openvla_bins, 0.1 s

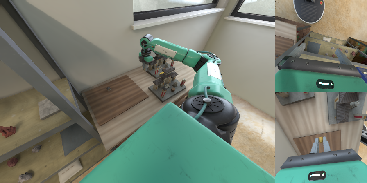R 58 -182 743, -1 66 75, 57 62 -54, 15. L -383 218 146, 0 67 74, -75 49 -44, 110. Base. Head -41 48. Camera 1477, 0 -67 -75

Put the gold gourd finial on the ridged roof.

144 122 122 127 128 129 0 128 128 128 128 128 128 255 128 128 128 128 128
